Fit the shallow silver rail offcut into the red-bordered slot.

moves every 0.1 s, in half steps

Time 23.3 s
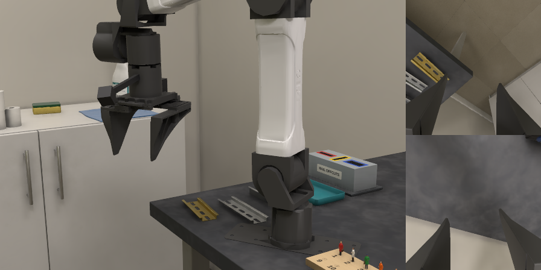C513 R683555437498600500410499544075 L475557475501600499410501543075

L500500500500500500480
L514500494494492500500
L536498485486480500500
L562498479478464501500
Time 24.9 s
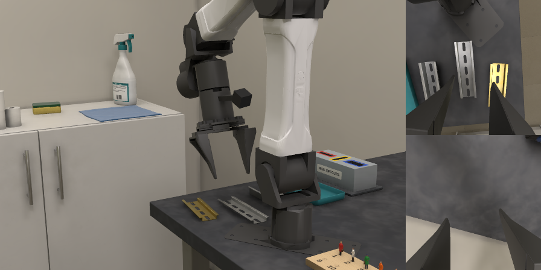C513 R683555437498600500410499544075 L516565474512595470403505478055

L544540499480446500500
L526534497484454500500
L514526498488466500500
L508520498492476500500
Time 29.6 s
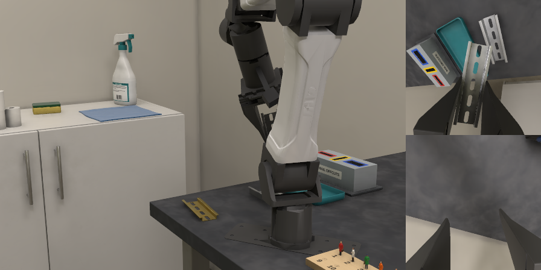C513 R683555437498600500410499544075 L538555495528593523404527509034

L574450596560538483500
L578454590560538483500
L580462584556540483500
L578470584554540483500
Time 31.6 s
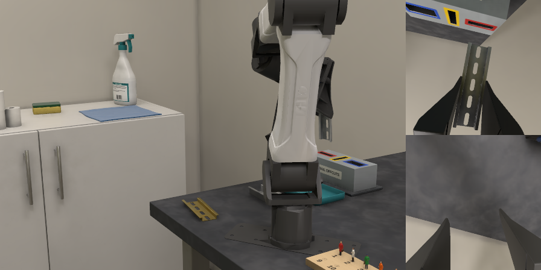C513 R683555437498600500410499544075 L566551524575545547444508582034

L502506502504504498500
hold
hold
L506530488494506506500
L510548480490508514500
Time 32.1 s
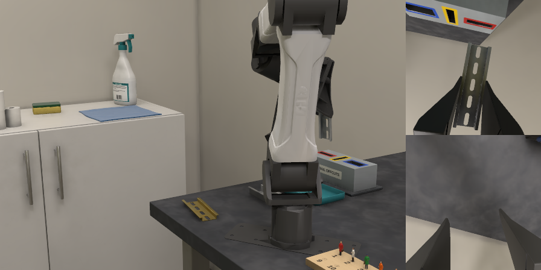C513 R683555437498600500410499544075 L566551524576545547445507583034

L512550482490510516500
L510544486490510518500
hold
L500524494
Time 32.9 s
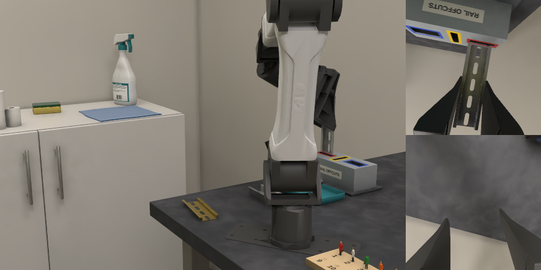C513 R683555437498600500410499544075 L567558522574553541448507585034

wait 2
L500498506504502504500
L498498506506504504500
L498498506508504504500
L498500506506504504500
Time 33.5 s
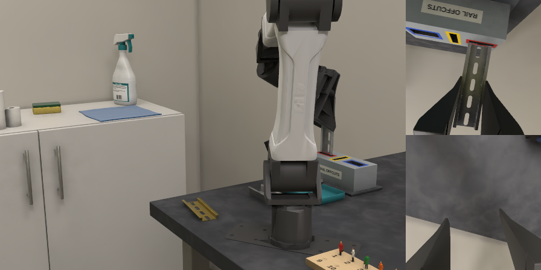C513 R683555437498600500410499544075 L567558522574553541449505586034

L500504506504504504500
L500510506500502504500
L502514506496502502500
L502518506
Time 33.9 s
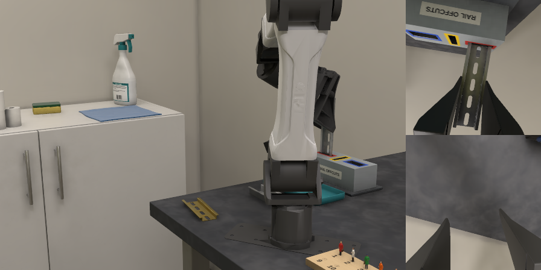C513 R683555437498600500410499544075 L567559522574553540450505586034

hold
hold
L502504506500502502500
hold
hold
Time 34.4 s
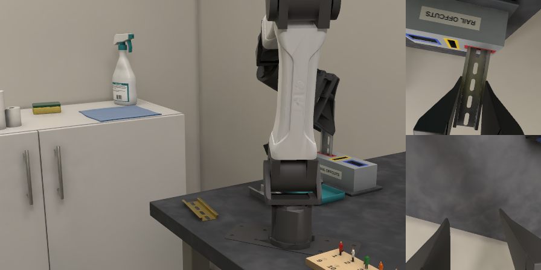C513 R683555437498600500410499544075 L567560522574554539450506586034

L494508512500494498500
L486512516500488496500
L484522518
L488534514
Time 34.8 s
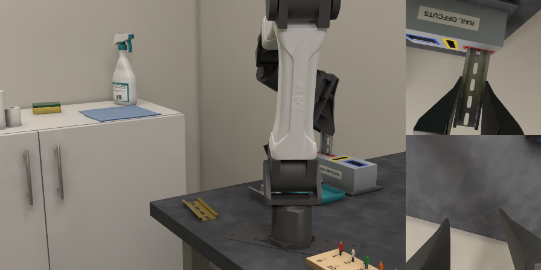C513 R683555437498600500410499544075 L566560523574554541448507585034

L490544510
L492546510
L494542508
L494538506502496500500
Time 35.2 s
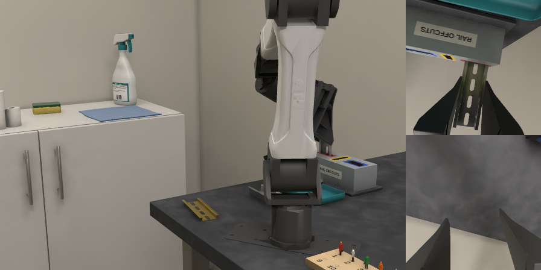C513 R683555437498600500410499544075 L566566523574553541447509584034

L494532504500496500500
L494528502498496500500
hold
L494518500
hold
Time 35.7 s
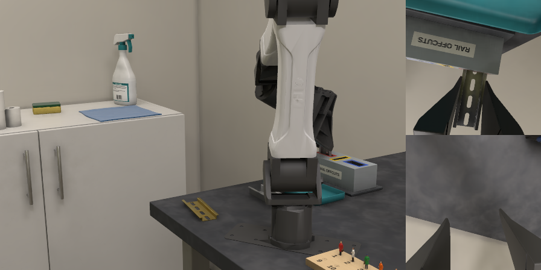C513 R683555437498600500410499544075 L566568523574553541447509584034

hold
L494518500498496500540
L494518500498496500540
L494518500498496500537
hold
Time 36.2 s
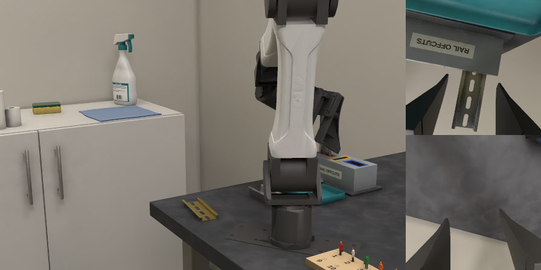C513 R683555437498600500410499544075 L566569523574553542447508584075

hold
hold
L488506486494500500500
L481488464490506498500
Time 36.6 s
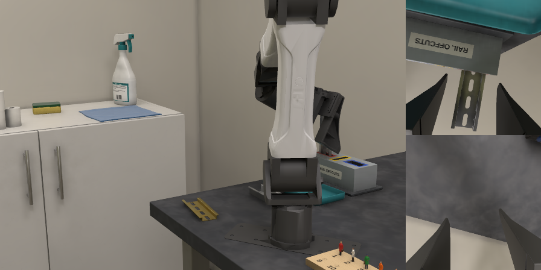C513 R683555437498600500410499544075 L566569524574552542446508584075

L465466443488508496500
L450438427488510492500
L443406439498508492500
L443394465512506496500
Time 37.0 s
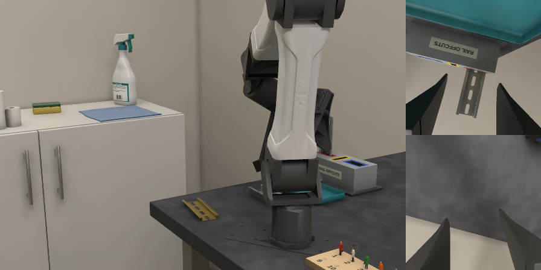C513 R683555437498600500410499544075 L559565518574554540446512583075

L458410481514506498500
L478442485
hold
hold
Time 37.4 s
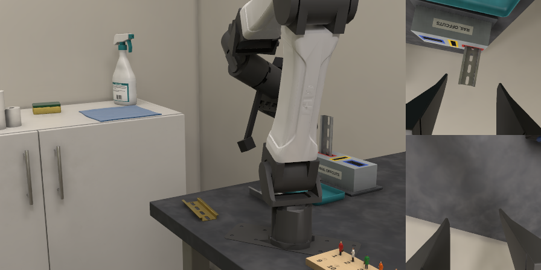C513 R683555437498600500410499544075 L553555516574552543446508584075

hold
L502484500504502498500
L500482502
hold
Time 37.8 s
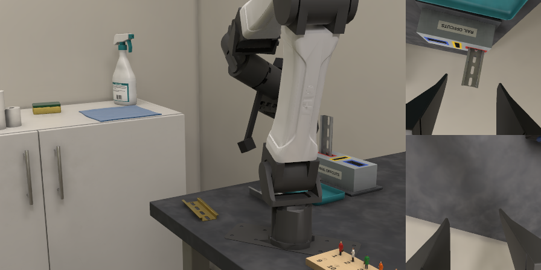C513 R683555437498600500410499544075 L553556515574553541447509584075

hold
hold
hold
hold
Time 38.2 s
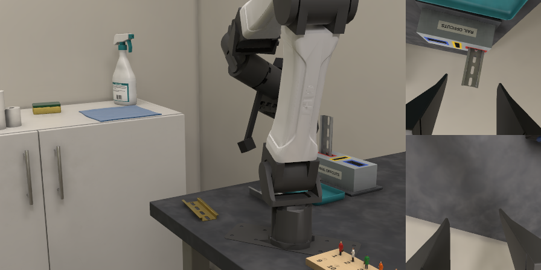C513 R683555437498600500410499544075 L553556515574553541447509584075

hold
hold
hold
hold
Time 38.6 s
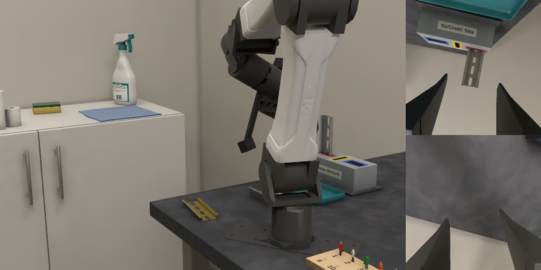C513 R683555437498600500410499544075 L553556515574553541447509584075

done
